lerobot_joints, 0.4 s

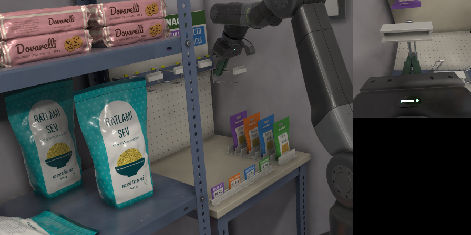R joints 1 36 53 9 61 -25, 746 -44 291, 51 13 -85, -35 93 -6, 4. Torso joints 332. Base. Camera -539 658 547, 89 -36 -27, -40 -91 -10
{"j1.pos": 0.9, "j2.pos": 35.6, "j3.pos": 52.7, "j4.pos": 9.4, "j5.pos": 61.0, "j6.pos": -24.8, "grip.pos": 4, "t1.pos": 332.2, "forward.pos": 0.0, "left.pos": 0.0, "turn_left.pos": 0.0}

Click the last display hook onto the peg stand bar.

{"j1.pos": 2.1, "j2.pos": 46.1, "j3.pos": 26.3, "j4.pos": 9.1, "j5.pos": 76.5, "j6.pos": -23.3, "grip.pos": 5, "t1.pos": 332.2, "forward.pos": -0.1, "left.pos": 0.0, "turn_left.pos": 0.0}
